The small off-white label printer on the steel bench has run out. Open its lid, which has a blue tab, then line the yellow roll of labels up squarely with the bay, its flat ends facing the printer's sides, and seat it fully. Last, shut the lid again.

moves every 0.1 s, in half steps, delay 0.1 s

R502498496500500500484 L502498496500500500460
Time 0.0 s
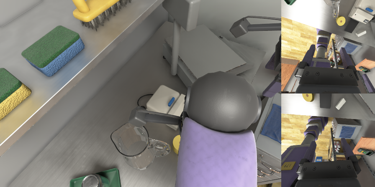C556 R557580306500600500541500591068e608548324 L512585271500600500542500591068e505546215

R499500499501500501500 L501504504504504504460
R493504501503502503500 L499512517511508512460
R486512505503502506500 L498520527518512516460
R478516509505502509500 L496522534521516519460
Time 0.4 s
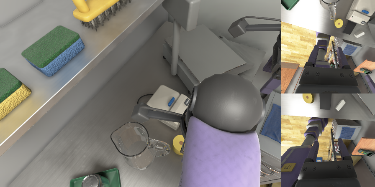C556 R556581306498600501542500591052e608548324 L512587274495600505545498589042e505547216

R468522513508504514500e490510504 L496524537522518520465
R460528519509506516500e489510505 L496524537523518522500
R455530523511506517500e489508505 L497522538523516522500
R454532524512506519500e486510505 L497522538523516522500
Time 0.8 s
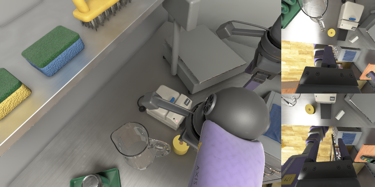C556 R548587311489599507545499589052e606549324 L511593283481595523558492581000e505549217

R453532523511506520500e484506504 L497522538523518522500
R453532523511506520500 L497522538522518523500
R453530523514506520500 L497522538522518523500
R454530524514506520500 L499522537523518522500
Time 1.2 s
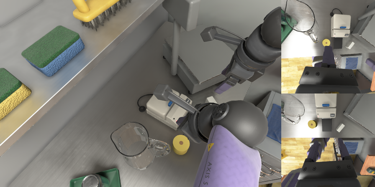C556 R538594317476596516549498587052e603551325 L510598292470586541569490571000e505553219

R453532523511506520500 L499520537523516522500
R453532523511506520500 L499520537523516522500
R454530524511506520500 L499520537523518522500
R454530524511506520500e467514503 L499520537523518522500
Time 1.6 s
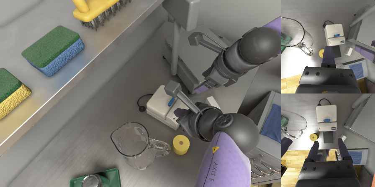C556 R527602323463590525554498584052e598551326 L509603301463571560580491560000e506559221

R455528523512506519500e467518503 L499520537523516522500
R460526519511506517500e469514502 L499522537523516522500
R467522515508504514500e470512501 L500520535522518520500
R474516511505504511500 L500518533522516520500
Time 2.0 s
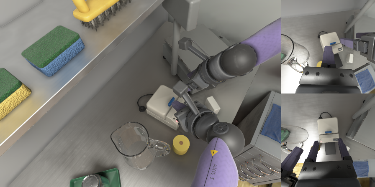C556 R517608328454582533557499582052e592554327 L509608311462554575588495548000e508567223

R484508507505504509500 L502514523516512517500
R494502503 L503506509508506509500
R499500499 L500500500
L500500497501500501500
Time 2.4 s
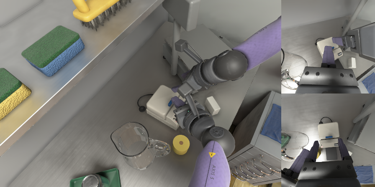C556 R514611330451579537559500581052e589555327 L509611315463543583591500540000e510574225

hold
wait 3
R502498496
R503496494 L502496493
R504496493
